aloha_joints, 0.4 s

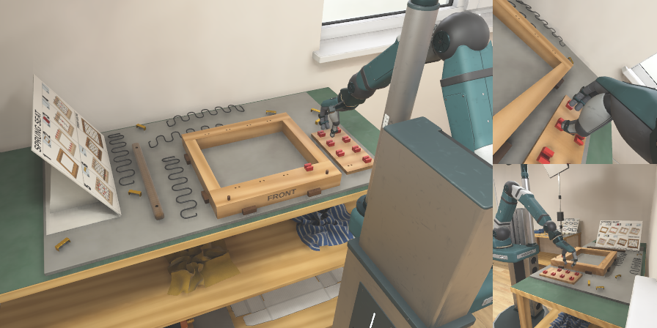R joints -89 27 109 7 0, 58 572 83, 0 0 -100, 3 100 0, 33, tips 15 23 124, 21 70 126, 4 71 126. Torso joints 569. Base. Camera -622 -401 830, 30 74 -61, 92 -38 -1
[-1.547, 0.463, 1.911, 0.120, 0.007, 0.34, 0.015, 0.023, 0.124, 0.021, 0.070, 0.126, 0.004, 0.071, 0.126, 0.569, 0.000, 0.000, 0.000]

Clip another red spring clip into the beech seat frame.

[-1.539, 0.542, 1.929, 0.025, 0.004, 0.34, 0.015, 0.022, 0.124, 0.021, 0.070, 0.126, 0.004, 0.071, 0.126, 0.569, 0.000, 0.000, 0.000]
